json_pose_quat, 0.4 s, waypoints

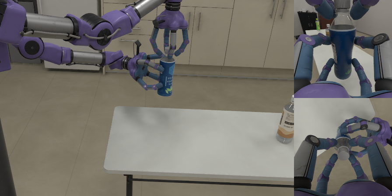R 754 -122 316, -4 -2 -100, 47 88 -4, 51, tips 0 -35 179, 35 0 179, 0 35 179, -35 0 179. L 745 -115 211, 36 -93 2, -62 -22 75, 82, tips 0 51 179, 51 -1 179, 1 -51 178, -50 1 178. Camera -117 -1163 883, 51 69 -51, 82 -58 4
{"right": {"position": [0.754, -0.122, 0.316], "rotation": [0.018, -0.240, -0.970, 0.016], "gripper": 0.051, "thumb": [0.000, -0.035, 0.179], "index": [0.035, 0.000, 0.179], "middle": [0.000, 0.035, 0.179], "ring": [-0.035, 0.000, 0.179]}, "left": {"position": [0.745, -0.115, 0.211], "rotation": [0.611, 0.688, -0.123, 0.372], "gripper": 0.082, "thumb": [0.000, 0.051, 0.179], "index": [0.051, -0.001, 0.179], "middle": [0.001, -0.051, 0.178], "ring": [-0.050, 0.001, 0.178]}}

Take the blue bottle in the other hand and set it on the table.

{"right": {"position": [0.753, -0.123, 0.338], "rotation": [0.017, -0.240, -0.971, 0.015], "gripper": 0.090, "thumb": [0.000, -0.055, 0.179], "index": [0.054, 0.000, 0.179], "middle": [0.000, 0.054, 0.179], "ring": [-0.054, 0.000, 0.179]}, "left": {"position": [0.744, -0.115, 0.211], "gripper": 0.067, "thumb": [0.000, 0.045, 0.178], "index": [0.044, 0.004, 0.177], "middle": [-0.002, -0.044, 0.176], "ring": [-0.045, -0.002, 0.177]}}
